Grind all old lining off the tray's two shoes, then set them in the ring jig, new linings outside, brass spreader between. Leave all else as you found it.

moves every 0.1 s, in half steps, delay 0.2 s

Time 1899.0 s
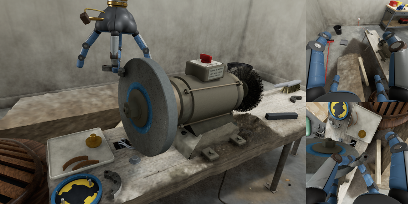C526 R474555415494600494494505600017t500480678i616500676m500517678r384500677e437483326 L391447544584550522553434447195t500610679i610500679m500390679r390500679e266480485

R492500495
R490500497e503490480
R490500497
Rm497478486
hold
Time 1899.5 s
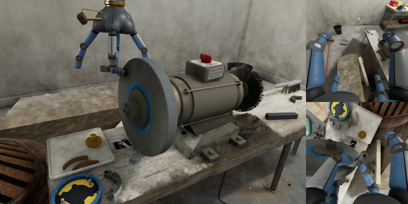C526 R472555413495600495493505600016t500480678i616500676m502517678r384500677e437482323 L391447544584550522553434447195t500610679i610500679m500390679r390500679e266480485

hold
R480476524496504498500
R461450541492506499500
R470430532492496501500e516504525
R501422510496480504500m496478486e560472496
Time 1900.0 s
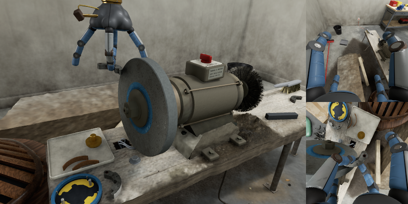C526 R468550417495600493495507600016t500480678i616500676m502517678r384500677e436484327 L391447544584550522553434447195t500610679i610500679m500390679r390500679e266480485

R543418485501462510500e586448470
R576426468503450514500e589436461
R598456473501460514500e604420464
R609486486499474512500e619404477
R614502496499482512500e598420497
